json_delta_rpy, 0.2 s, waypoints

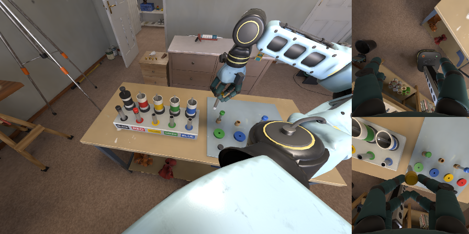R 291 -396 276, -1 -1 -100, -42 -91 1, 20, tips 18 -16 131, 19 20 132, -19 5 127, -19 -6 127. L 442 360 323, 0 0 -100, 0 -100 0, 112, tips 19 66 131, 19 -66 131, -19 -66 131, -19 66 131. Base. Head -35 52. Camera 113 -44 589, 50 -36 -79, -58 -81 0

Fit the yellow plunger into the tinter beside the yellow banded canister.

{"right": {"position": {"x": 41.7, "y": 57.0, "z": -2.0}, "rotation": {"roll": 0.4, "pitch": -0.3, "yaw": 3.0}, "grip": 0.04, "thumb": {"thumb_x": 0.0, "thumb_y": 13.5, "thumb_z": -5.3}, "index": {"index_x": 0.0, "index_y": -22.9, "index_z": -9.2}, "middle": {"middle_x": 0.0, "middle_y": -8.1, "middle_z": -4.1}, "ring": {"ring_x": 0.0, "ring_y": 7.9, "ring_z": -4.0}}, "left": {"position": {"x": 0.0, "y": 0.1, "z": 0.0}, "rotation": {"roll": -0.1, "pitch": 0.0, "yaw": 0.0}}}
